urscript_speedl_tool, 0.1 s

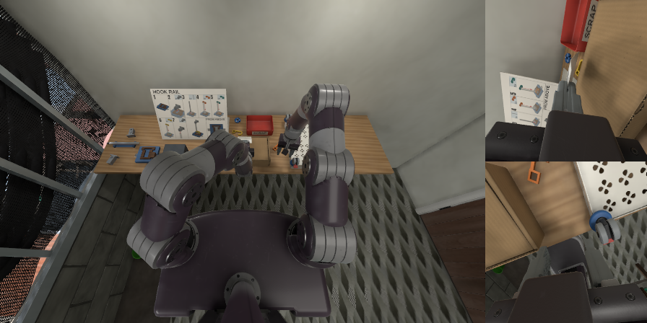R 217 767 490, -1 100 0, 97 1 -23, 50. L 10 738 535, 2 43 90, 0 90 -43, 0. Base. Head 0 60. Camera 906, 0 87 50, 100 0 0

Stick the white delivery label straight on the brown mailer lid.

speedl(in_tool([0.000, 0.000, 0.000, 0.00, 0.00, 0.00]), a=5) # right
rq_move(117) # right
speedl(in_tool([-0.012, 0.050, 0.013, 0.00, 0.00, 0.00]), a=5) # left
rq_move(255) # left
set_base([0.000, 0.000, 0.00])
set_head([0.00, 0.00])
